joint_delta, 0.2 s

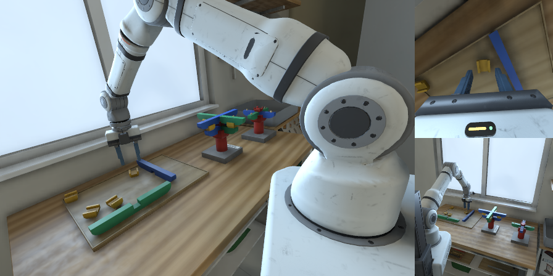R joints 16 51 79 0 49 30, 678 -182 77, 0 0 -100, -73 -69 0, 47. Torso joints 481. Base. Camera 150 319 371, 36 -87 -35, -93 -35 -11

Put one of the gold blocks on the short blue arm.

R500510499500491500500 B500500500
